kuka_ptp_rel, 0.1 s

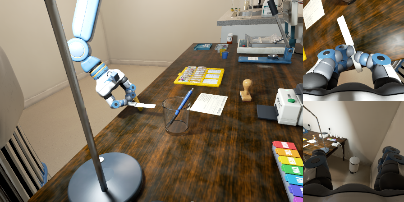R joints 48 31 4 105 62 83 -59, 440 -301 417, 45 89 -7, 89 -45 3, 115, tips 0 -72 116, 15 70 117, -15 70 117. L joints 105 55 7 132 -25 -58 28, 51 506 61, 28 51 -81, 42 -83 -38, 0, tips 0 13 108, 15 -8 109, -16 -12 111. Torso joints 293. Camera 640 392 354, -84 29 -46, 37 93 -8

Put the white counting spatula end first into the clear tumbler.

L: PTP_REL {A1 0.13, A2 -0.04, A3 -0.07, A4 0.06, A5 -0.19, A6 -0.02, A7 0.04}
